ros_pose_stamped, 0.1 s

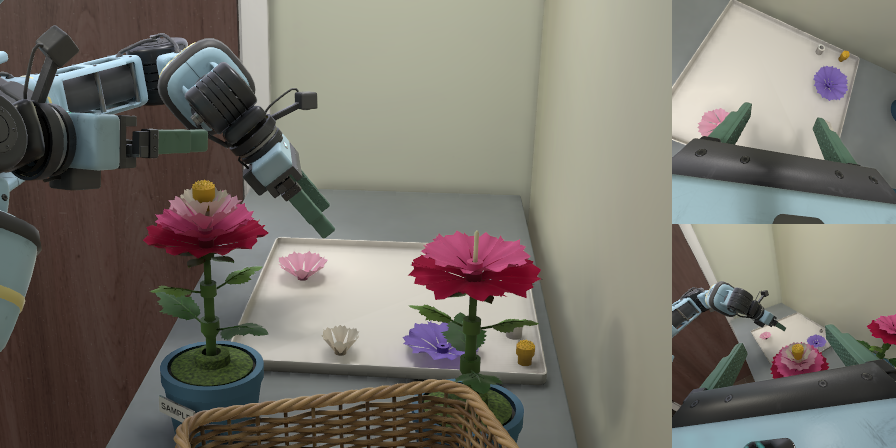R 418 -35 351, 43 88 -21, 90 -42 10, 110. L 532 309 153, 60 14 -78, 23 -97 0, 87. Camera 741 -951 619, -14 93 -35, 99 15 0
right_pose: {position: {x: 0.4181, y: -0.0351, z: 0.3514}, orientation: {x: -0.637, y: -0.446, z: -0.550, w: 0.305}}
right_gripper: {position: 0.1100}
left_pose: {position: {x: 0.5320, y: 0.3085, z: 0.1528}, orientation: {x: -0.938, y: -0.108, z: -0.326, w: 0.035}}
left_gripper: {position: 0.0868}

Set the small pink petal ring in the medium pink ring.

right_pose: {position: {x: 0.4181, y: -0.0351, z: 0.3515}, orientation: {x: -0.638, y: -0.446, z: -0.549, w: 0.305}}
left_pose: {position: {x: 0.5097, y: 0.3504, z: 0.1288}, orientation: {x: -0.927, y: -0.180, z: -0.322, w: 0.065}}
